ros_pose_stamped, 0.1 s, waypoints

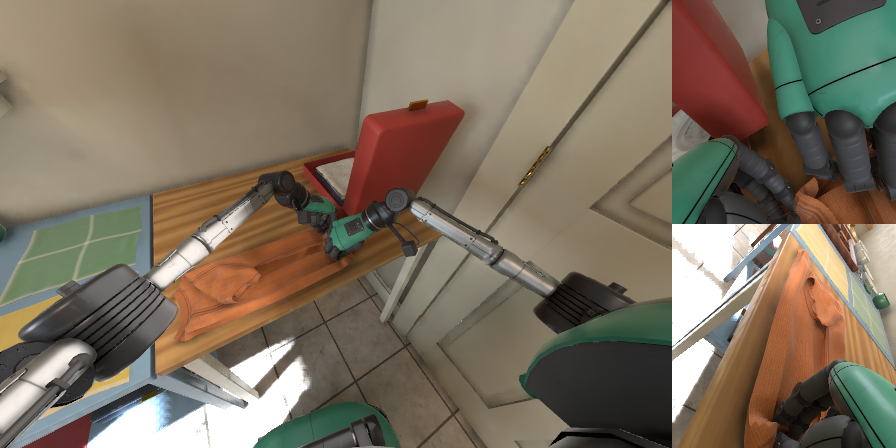R 478 -164 797, 24 4 -97, -5 100 3, 0, tips 16 46 121, 21 59 125, 4 56 124, -12 53 122, -28 56 110. L 573 -141 797, 1 -2 -100, -22 98 -2, 0, tips 16 -43 122, 21 -58 125, 3 -57 124, -13 -52 122, -27 -54 110. Base. Head -17 38. Camera 142 -25 1281, 66 -23 -71, -29 -96 4
right_pose: {position: {x: 0.4776, y: -0.1644, z: 0.7972}, orientation: {x: -0.021, y: 0.992, z: 0.018, w: 0.123}}
right_gripper: {position: 0.0000}
right_thumb: {thumb_x: 0.0157, thumb_y: 0.0465, thumb_z: 0.1210}
right_index: {index_x: 0.0207, index_y: 0.0591, index_z: 0.1250}
right_middle: {middle_x: 0.0044, middle_y: 0.0562, middle_z: 0.1239}
right_ring: {ring_x: -0.0124, ring_y: 0.0535, ring_z: 0.1216}
right_little: {little_x: -0.0276, little_y: 0.0558, little_z: 0.1095}
left_pose: {position: {x: 0.5729, y: -0.1408, z: 0.7973}, orientation: {x: -0.111, y: 0.994, z: -0.010, w: 0.003}}
left_gripper: {position: 0.0000}
left_thumb: {thumb_x: 0.0161, thumb_y: -0.0427, thumb_z: 0.1222}
left_index: {index_x: 0.0211, index_y: -0.0577, index_z: 0.1250}
left_middle: {middle_x: 0.0034, middle_y: -0.0566, middle_z: 0.1243}
left_ring: {ring_x: -0.0127, ring_y: -0.0524, ring_z: 0.1218}
left_little: {little_x: -0.0275, little_y: -0.0544, little_z: 0.1095}
base: {forward: 0.0000, left: 0.0000, turn_left: 0.000}
head: {pan: -0.301, tilt: 0.660}

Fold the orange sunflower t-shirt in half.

right_pose: {position: {x: 0.4775, y: -0.1648, z: 0.7929}, orientation: {x: -0.026, y: 0.993, z: 0.017, w: 0.117}}
right_thumb: {thumb_x: 0.0187, thumb_y: 0.0693, thumb_z: 0.1086}
right_index: {index_x: 0.0201, index_y: 0.0412, index_z: 0.1174}
right_middle: {middle_x: 0.0048, middle_y: 0.0500, middle_z: 0.1208}
right_ring: {ring_x: -0.0125, ring_y: 0.0542, ring_z: 0.1216}
right_little: {little_x: -0.0275, little_y: 0.0557, little_z: 0.1095}
left_pose: {position: {x: 0.5734, y: -0.1394, z: 0.7928}, orientation: {x: -0.112, y: 0.994, z: -0.006, w: -0.002}}
left_thumb: {thumb_x: 0.0195, thumb_y: -0.0707, thumb_z: 0.1072}
left_index: {index_x: 0.0196, index_y: -0.0398, index_z: 0.1177}
left_middle: {middle_x: 0.0046, middle_y: -0.0496, middle_z: 0.1210}
left_ring: {ring_x: -0.0127, ring_y: -0.0528, ring_z: 0.1217}
left_little: {little_x: -0.0274, little_y: -0.0544, little_z: 0.1095}
base: {forward: -0.0004, left: 0.0005, turn_left: 0.001}
head: {pan: -0.298, tilt: 0.661}
